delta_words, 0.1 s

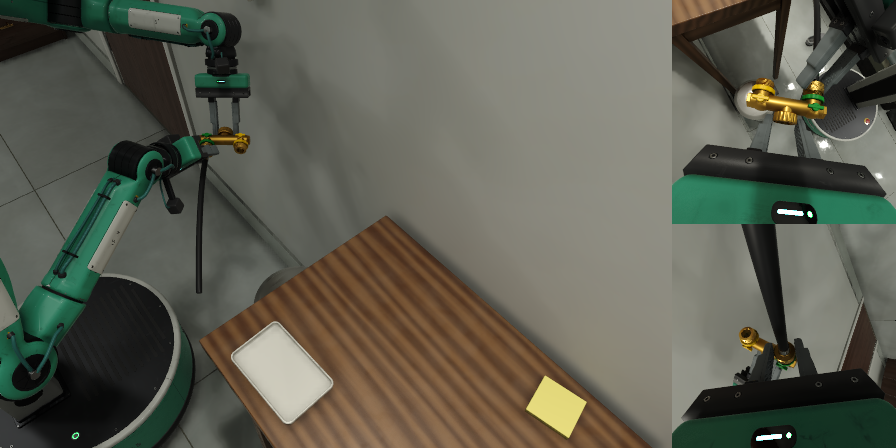R -281 771 805, 37 58 72, -83 55 -2, 31. L -247 766 877, -1 86 -52, -100 -3 -3, 33. Camera 891, 0 78 62, 100 0 0

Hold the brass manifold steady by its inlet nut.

R right 1 up 2 tipleft 11 close 14 L right 1 tipaway 0 close 15
